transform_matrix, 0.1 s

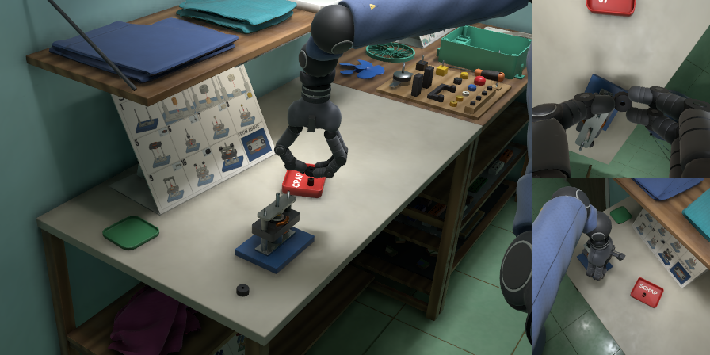R 416 -679 152, 0 -1 -100, -97 22 0, 15, tips 0 -20 158, 15 17 160, -15 18 159. Base. Camera 592 629 904, -5 -86 -50, -100 4 3
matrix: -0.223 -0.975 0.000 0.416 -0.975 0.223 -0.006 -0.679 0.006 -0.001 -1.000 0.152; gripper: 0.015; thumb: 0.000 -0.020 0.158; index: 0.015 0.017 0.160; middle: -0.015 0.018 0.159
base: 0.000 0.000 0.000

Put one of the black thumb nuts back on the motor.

matrix: -0.120 -0.993 0.006 0.451 -0.993 0.120 0.001 -0.654 -0.001 -0.006 -1.000 0.155; gripper: 0.000; thumb: 0.000 -0.014 0.156; index: 0.015 0.011 0.157; middle: -0.015 0.012 0.156
